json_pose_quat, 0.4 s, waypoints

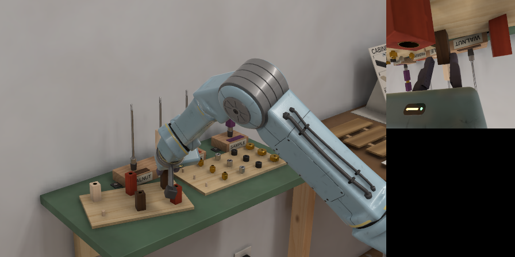R 718 58 941, 63 -21 -75, 31 95 0, 33. Base. Camera -317 831 1598, 70 -60 -39, -64 -77 1
{"arm": {"position": [0.718, 0.058, 0.941], "rotation": [0.349, 0.148, 0.923, -0.058], "gripper": 0.033}, "base": [0.000, 0.000, 0.000]}

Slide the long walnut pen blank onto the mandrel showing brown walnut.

{"arm": {"gripper": 0.012}}
